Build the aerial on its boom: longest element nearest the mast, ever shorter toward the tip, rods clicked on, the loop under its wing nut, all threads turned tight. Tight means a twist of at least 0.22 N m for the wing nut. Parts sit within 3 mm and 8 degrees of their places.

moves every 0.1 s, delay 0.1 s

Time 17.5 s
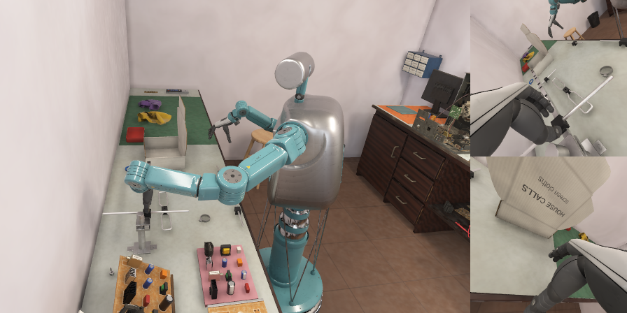C529 R497698665500600500404500528096t515488623i521606624m504606625e584680677 L438684484500600500517500402030t515475624i521431625m504431625e509638456

Lt500495500i500505500m500505500
Lt500489500i500511500m500511500
Lt500489500i500511500m500511500
Lt500497499i500502499m500501499
Lt500501500i500502500m500501500
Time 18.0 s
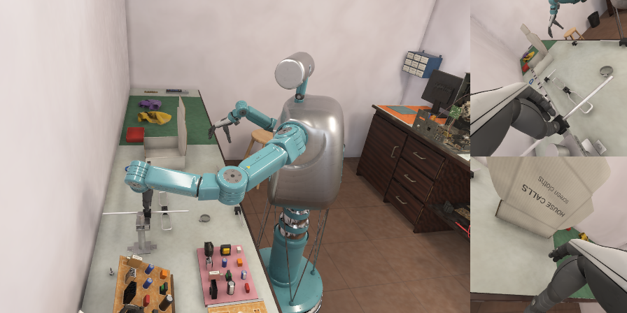C529 R497698665500600500404500528096t515488623i521606624m504606625e584680677 L438684484500600500518500402010t515465624i521441625m505440625e509638456

Lt500502500i501500500
Lt501495499i500504499m500503500
Lt500499500i500502500
Li500500501m499500500
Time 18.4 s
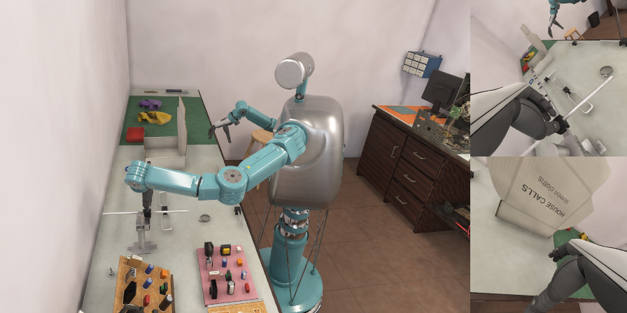C529 R497698665500600500404500528096t515488623i521606624m504606625e584680677 L438684484500600500518500402008t515465624i521443625m504442625e509638456

Lt500496499i500502499m500502499
Lt500500501i500501500m500499500
Lt500497499i500503499m500501500
Lt501493498i500505499m500502500
Lt500501500i500499500m500499500
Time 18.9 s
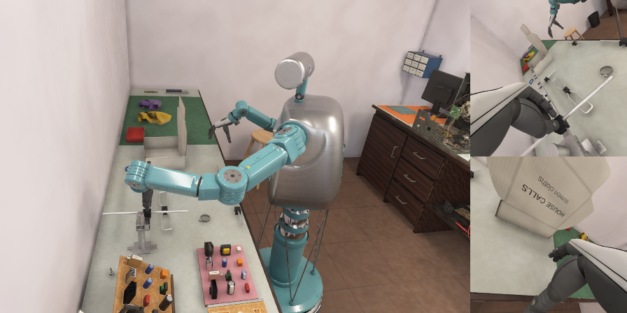C529 R497698665500600500404500528096t515488623i521606624m504606625e584680677 L438684484500600500518500402004t515462623i521445625m504442625e509638456

L500502500t500498500i500501500m500500499
L500507500t499503501i500497501m500500501
L500510500t500499500i500501500m500501500
L500511500t500495499i500504499m500503500
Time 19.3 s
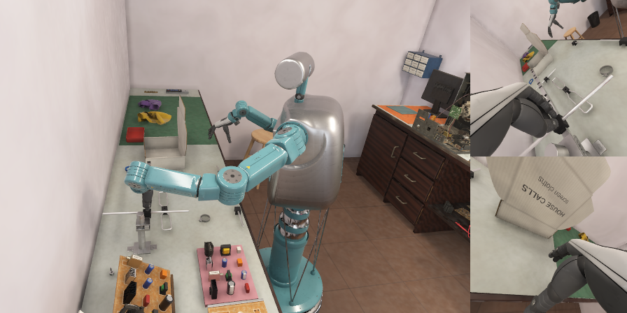C529 R497698665500600500404500528096t515488623i521606624m504606625e584680677 L438686484500600500518500402003t515461623i521445625m504442625e509639456

L500510500t500502501i500498500m500501500
L500514500t500499500i499500500
L500516500t500495499i500501500m500501500
hold
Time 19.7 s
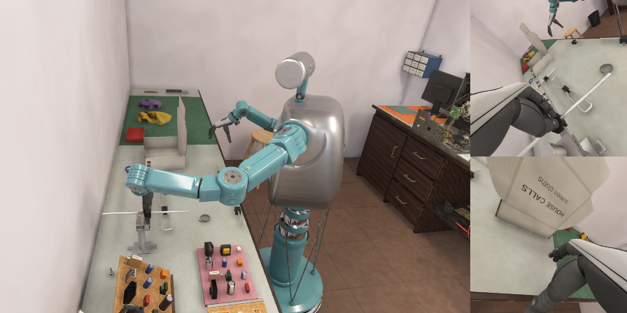C529 R497698665500600500404500527096t515488623i521606624m504606625e584680677 L439687484499600501518501402001t516461624i521446624m504444624e510639456

hold
Lt500497499i500501500
Lt500498500i500500499
Lt499499500i500499500m500499501
L500518500t499500500
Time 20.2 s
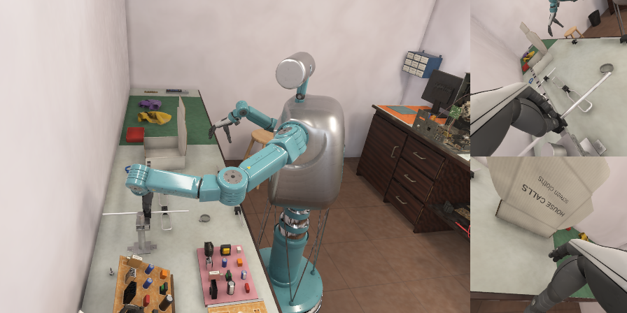C529 R497698665500600500404500527096t515488623i521606624m504606625e584680677 L438687484499600500518501402000t516460623i521446624m504445624e509639456

L500519501i500499501
Lt499502501
hold
L498502499500500500500
hold
